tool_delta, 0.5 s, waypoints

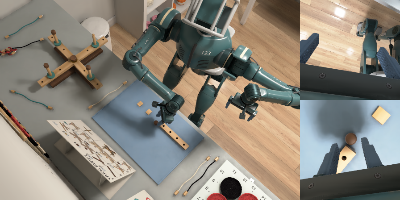R 93 1507 637, -36 93 -4, -9 1 100, 42. L 472 1340 610, 0 100 1, -82 0 57, 110. Base. Camera 2370, 3 89 45, 100 -3 0

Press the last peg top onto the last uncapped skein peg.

R498502530 B500500500
